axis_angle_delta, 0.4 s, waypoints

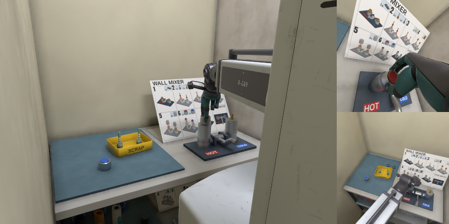R 640 -168 143, 0 0 -100, 88 -47 0, 34, tips 15 23 122, 23 71 123, 7 72 122, -8 28 64, -17 31 56. Base. Camera -147 353 433, 88 -39 -28, -40 -92 2

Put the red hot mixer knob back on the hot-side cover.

rotation: -0.91 0.40 0.09 0.1; gripper: 3.6; thumb: 0.0 -0.1 0.0; index: 0.0 0.1 0.0; middle: 0.0 0.1 0.0; ring: -0.1 0.0 0.0; little: 0.1 0.0 0.0
base: 0.0 0.0 0.0
